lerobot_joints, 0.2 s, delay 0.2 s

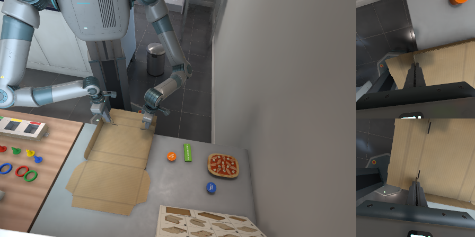R joints 42 31 -86 125 -139 89 23, 369 -66 846, 5 11 -99, 92 -39 1, 2. L joints 25 26 -44 109 44 -104 110, 472 137 844, -6 -11 -99, 85 -52 0, 2. Torso joints 867. Base. Camera 1060 -5 1757, -52 29 -80, 34 93 12
{"right_j1.pos": 41.7, "right_j2.pos": 31.1, "right_j3.pos": -85.6, "right_j4.pos": 124.7, "right_j5.pos": -139.2, "right_j6.pos": 88.6, "right_j7.pos": 22.7, "right_grip.pos": 2, "left_j1.pos": 24.8, "left_j2.pos": 25.8, "left_j3.pos": -44.4, "left_j4.pos": 108.6, "left_j5.pos": 43.7, "left_j6.pos": -103.7, "left_j7.pos": 110.2, "left_grip.pos": 2, "t1.pos": 866.7, "forward.pos": 0.0, "left.pos": 0.0, "turn_left.pos": 0.0}

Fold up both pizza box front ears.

{"right_j1.pos": 34.1, "right_j2.pos": 30.4, "right_j3.pos": -73.3, "right_j4.pos": 120.8, "right_j5.pos": -139.8, "right_j6.pos": 95.2, "right_j7.pos": 56.3, "right_grip.pos": 0, "left_j1.pos": 21.6, "left_j2.pos": 16.7, "left_j3.pos": -35.0, "left_j4.pos": 103.6, "left_j5.pos": 31.3, "left_j6.pos": -109.5, "left_j7.pos": 144.4, "left_grip.pos": 0, "t1.pos": 866.5, "forward.pos": 0.1, "left.pos": 0.0, "turn_left.pos": 0.0}
